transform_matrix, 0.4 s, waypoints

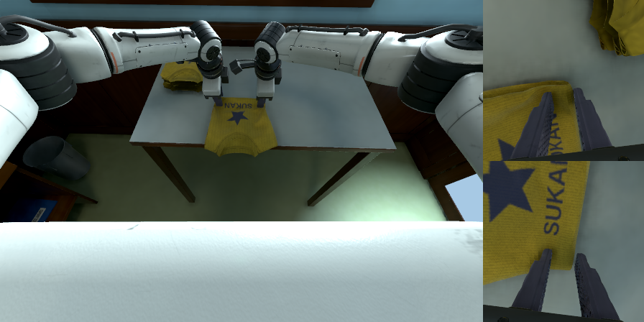R 658 -71 798, 37 -1 -93, 93 -3 37, 32. L 664 80 798, 37 0 -93, 93 -3 37, 28. Base. Head 0 60. Camera 137 0 1254, 50 0 -87, 0 -100 0
right matrix: 0.036 0.927 0.373 0.658 0.999 -0.033 -0.014 -0.071 0.000 0.373 -0.928 0.798; gripper: 0.032
left matrix: 0.028 0.929 0.370 0.664 1.000 -0.029 -0.005 0.080 0.006 0.370 -0.929 0.798; gripper: 0.028
base: 0.000 0.000 0.000
head: -0.002 1.050

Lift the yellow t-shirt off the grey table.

right matrix: 0.036 0.901 0.433 0.681 0.999 -0.032 -0.015 -0.071 0.000 0.433 -0.901 0.812; gripper: 0.050
left matrix: 0.029 0.902 0.431 0.686 1.000 -0.028 -0.007 0.080 0.005 0.431 -0.902 0.813; gripper: 0.050
